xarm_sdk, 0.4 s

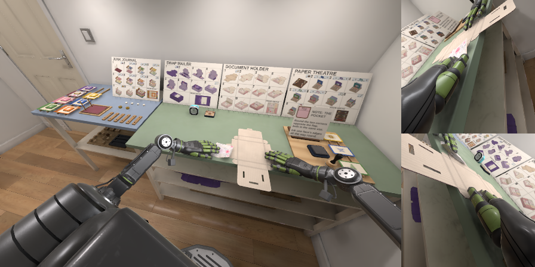R 581 -101 755, 11 31 -94, 29 90 33, 29, tips 56 104 74, 27 143 97, 4 153 102, -18 145 97, -40 123 85. L 455 263 756, 22 -23 -95, -64 69 -32, 30, tips 55 -104 75, 26 -143 97, 4 -154 101, -18 -144 98, -40 -123 85. Base. Head 31 42. Camera 91 44 1320, 64 38 -67, 52 -86 0
right.set_servo_cartesian([581.2, -101.1, 755.4, 160.9, 0.9, 162.0])
right.set_gripper_position(256)
right.move_thumb(55.6, 104.0, 74.3)
right.move_index(26.5, 142.8, 97.3)
right.move_middle(4.1, 153.0, 101.9)
right.move_ring(-17.5, 145.0, 97.3)
right.move_little(-40.2, 123.2, 85.2)
left.set_servo_cartesian([455.2, 262.6, 756.2, -161.5, 0.6, -136.9])
left.set_gripper_position(262)
left.move_thumb(55.2, -104.0, 74.6)
left.move_index(26.1, -143.2, 96.8)
left.move_middle(4.5, -154.0, 101.2)
left.move_ring(-18.5, -144.2, 98.0)
left.move_little(-39.6, -122.5, 84.9)
base.move(0.0, 0.0, 0.0)
head.move(31.2, 42.0)

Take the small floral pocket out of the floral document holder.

right.set_servo_cartesian([580.2, -104.6, 747.9, 162.8, 0.5, 161.9])
right.set_gripper_position(127)
right.move_thumb(55.6, 104.4, 74.5)
right.move_index(26.5, 140.9, 99.2)
right.move_middle(3.3, 143.3, 111.1)
right.move_ring(-17.5, 144.1, 98.3)
right.move_little(-39.5, 122.9, 85.7)
left.set_servo_cartesian([443.5, 310.0, 750.0, -162.9, -0.1, -148.9])
left.set_gripper_position(132)
left.move_thumb(55.4, -104.3, 74.8)
left.move_index(26.9, -141.2, 99.8)
left.move_middle(3.1, -145.3, 109.5)
left.move_ring(-17.6, -144.2, 99.0)
left.move_little(-39.5, -122.9, 85.7)
